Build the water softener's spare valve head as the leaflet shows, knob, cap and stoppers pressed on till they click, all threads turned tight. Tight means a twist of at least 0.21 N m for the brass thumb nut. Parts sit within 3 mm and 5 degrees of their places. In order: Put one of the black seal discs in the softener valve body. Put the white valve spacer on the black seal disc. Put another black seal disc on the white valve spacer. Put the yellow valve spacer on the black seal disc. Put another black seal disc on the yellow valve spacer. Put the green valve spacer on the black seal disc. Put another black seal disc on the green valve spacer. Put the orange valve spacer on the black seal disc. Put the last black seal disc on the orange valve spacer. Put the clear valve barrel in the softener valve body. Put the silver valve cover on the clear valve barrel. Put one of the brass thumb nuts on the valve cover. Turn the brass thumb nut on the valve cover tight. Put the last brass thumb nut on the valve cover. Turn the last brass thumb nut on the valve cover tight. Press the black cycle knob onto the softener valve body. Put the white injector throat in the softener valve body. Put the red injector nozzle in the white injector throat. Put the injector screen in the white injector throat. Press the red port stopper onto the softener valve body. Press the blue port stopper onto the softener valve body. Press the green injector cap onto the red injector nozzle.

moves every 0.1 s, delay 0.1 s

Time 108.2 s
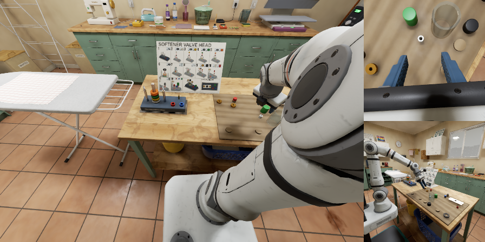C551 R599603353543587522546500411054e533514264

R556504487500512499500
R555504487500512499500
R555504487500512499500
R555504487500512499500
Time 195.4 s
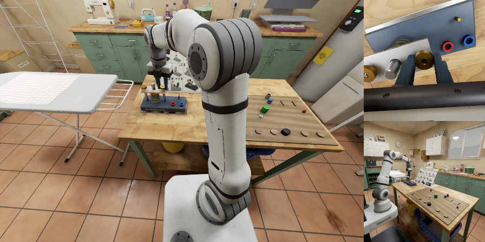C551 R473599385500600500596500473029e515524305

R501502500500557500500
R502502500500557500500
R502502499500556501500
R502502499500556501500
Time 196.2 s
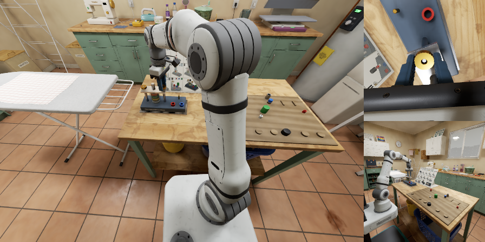C551 R472599386500600501454500411029e515524305

R502502497499556500500
R502502496499556500500
R501502496499557501500
R501502496499557501500
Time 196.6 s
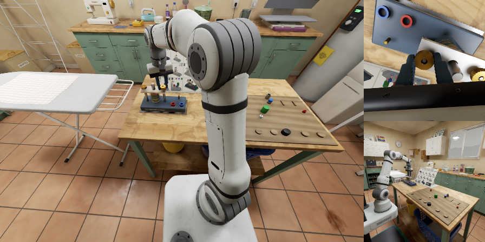C551 R473599386500600501403500474029e515524305

R501501496499557500500
R500501496499556500500
R500501496499556501500
R499501496499557501500
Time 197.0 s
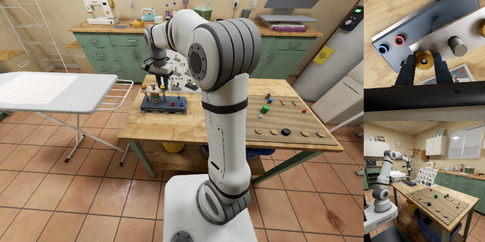C551 R473599386500600501411500546029e515524305

R499501496500557501500
R499501497500556501500
R499501497500556501500
R498501498500556501500
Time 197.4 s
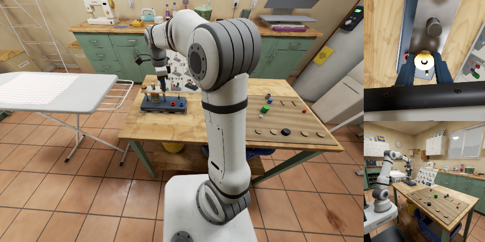C551 R473599386501600500484500599029e515524305

R498501498500557501500
R498501498501557501500
R499501499501553501500
R499501499500533501500
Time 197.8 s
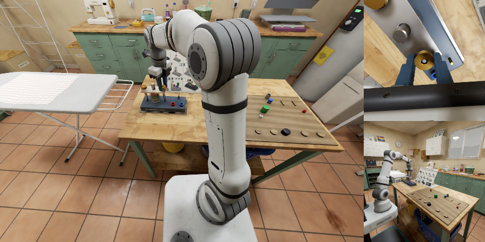C551 R473599386500600500562500578029e515524305

R499501499500512500500
hold
hold
R499501499500500500510
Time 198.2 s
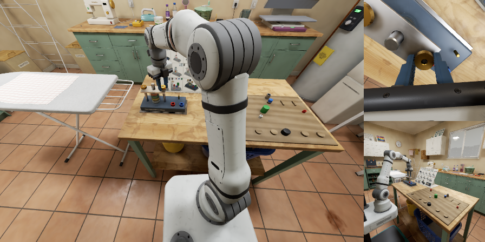C551 R473599386500600500576500565029e515524305

R499501499500500500508
hold
hold
R500499500500497500500
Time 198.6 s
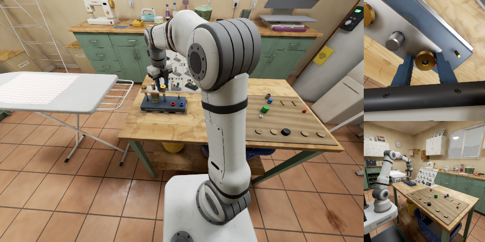C551 R473599385500600500576500565037e515524305

R500499500500477500500
R500500500500456500500
R500500500500446500500
R500500500500445500500
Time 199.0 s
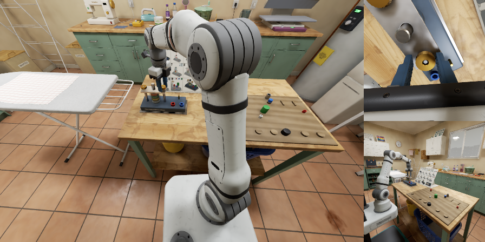C551 R473599385500600500542500591037e515524305

R501500500500444500500
R501500500500444499500
R500500500499444499500
R499500500499444499500
